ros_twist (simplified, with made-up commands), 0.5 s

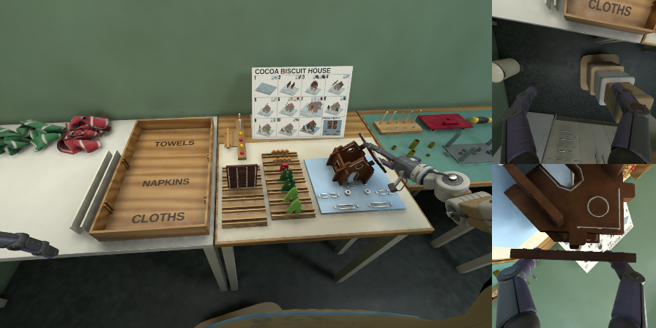R 485 -596 120, 93 17 -33, 13 69 71, 98, tips 0 -59 146, 0 56 147. L 292 328 313, 1 0 -100, 0 -100 0, 121, tips 0 69 146, 0 -69 147. Base. Camera 90 -22 674, 63 -17 -76, -26 -97 0

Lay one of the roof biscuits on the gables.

right_twist: {linear: {x: 0.001, y: 0.003, z: -0.001}, angular: {x: 0.00, y: 0.00, z: 0.00}}
right_gripper: {position: 0.083}
right_thumb: {thumb_x: 0.000, thumb_y: 0.000, thumb_z: 0.000}
right_index: {index_x: 0.000, index_y: 0.000, index_z: 0.000}
left_twist: {linear: {x: 0.000, y: 0.000, z: 0.000}, angular: {x: 0.00, y: 0.00, z: 0.00}}
left_gripper: {position: 0.120}
left_thumb: {thumb_x: 0.000, thumb_y: 0.000, thumb_z: 0.000}
left_index: {index_x: 0.000, index_y: 0.000, index_z: 0.000}
cmd_vel: {linear: {x: 0.000, y: 0.000}, angular: {z: 0.000}}
